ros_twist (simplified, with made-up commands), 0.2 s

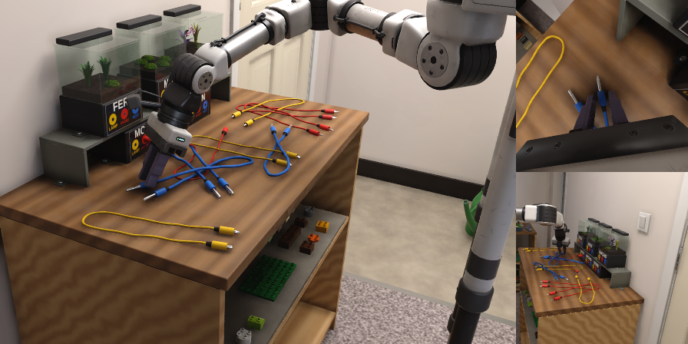R 750 221 22, 25 36 -90, 82 -57 0, 24. Camera 165 1032 525, 35 -83 -44, -91 -42 5

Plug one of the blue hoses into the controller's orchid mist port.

twist: {linear: {x: -0.004, y: 0.000, z: -0.019}, angular: {x: 0.00, y: 0.00, z: 0.00}}
gripper: {position: 0.024}
